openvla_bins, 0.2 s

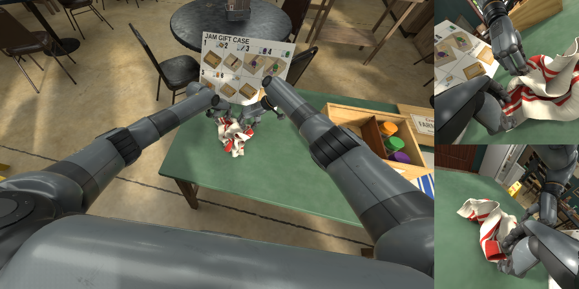R 147 -87 818, 0 54 84, -100 -5 4, 26, tips 17 25 124, 25 67 124, 6 68 125, -13 41 66. L 23 -125 841, -1 53 85, -87 41 -27, 29, tips 17 -24 123, 26 -70 125, 6 -70 124, -13 -40 67. Base. Head 8 58. Camera 666, 0 -53 -85

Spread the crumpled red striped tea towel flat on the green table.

128 130 131 128 128 128 69 128 128 128 128 128 128 128 128 128 128 128 128 128 130 131 128 128 128 79 128 128 128 128 128 128 128 128 128 128 128 128 128 128 128 128 128
